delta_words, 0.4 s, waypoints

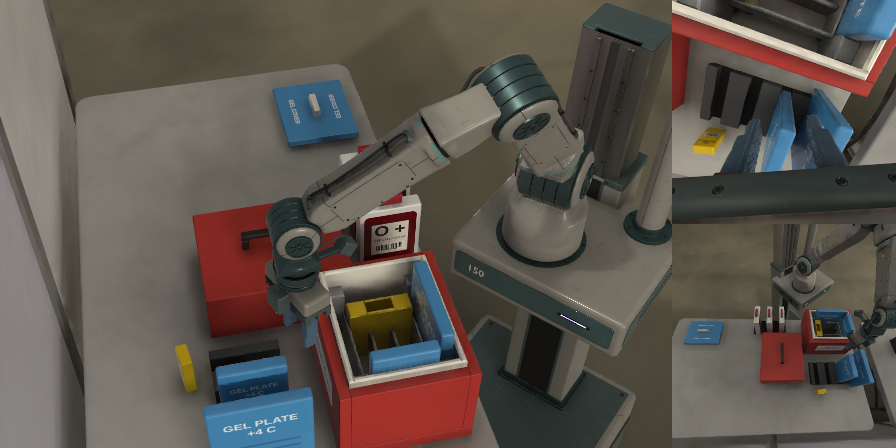R -65 1139 919, 0 100 0, 59 0 -81, 44. Base. Camera 1391, 0 70 71, 100 1 0

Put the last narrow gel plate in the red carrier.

R left 79 down 17 near 33 tipnear 1 cw 24 B500500500
